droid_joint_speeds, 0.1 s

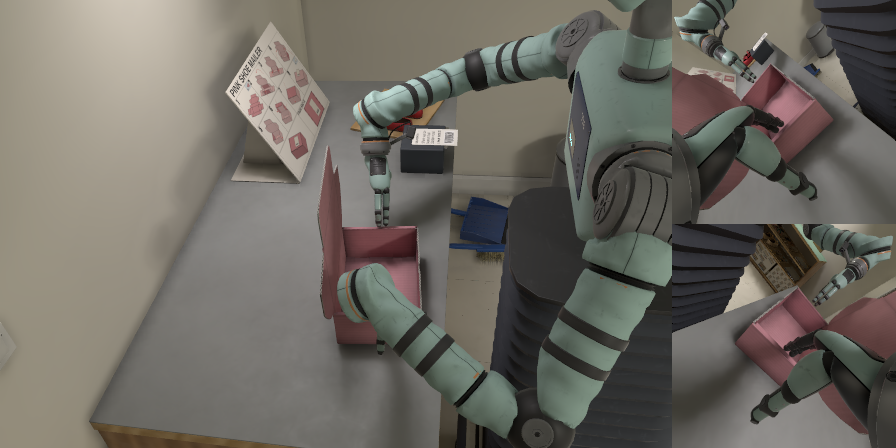R joints 44 48 -48 98 113 -83 -29, 420 -139 106, 0 -5 -100, -12 99 -5, 81, tips 13 -10 103, 18 89 104, 3 90 105. L joints 18 37 -14 111 105 -109 -11, 379 196 106, -1 5 -100, -12 99 5, 81, tips 12 11 103, 18 -89 104, 3 -89 106. Torso joints 344. Base. Camera 255 884 937, 20 -74 -64, -98 -19 -8

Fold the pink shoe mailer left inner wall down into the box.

[-0.03, 0.04, 0.01, 0.03, 0.01, 0.00, -0.01, 0.00, 0.000, 0.000, 0.000, 0.000, 0.000, 0.000, 0.000, 0.000, 0.000, 0.00, 0.00, 0.00, 0.00, 0.00, 0.00, 0.00, 0.00, 0.000, 0.000, 0.000, 0.000, 0.000, 0.000, 0.000, 0.000, 0.000, 0.000, 0.000, 0.000, 0.00]
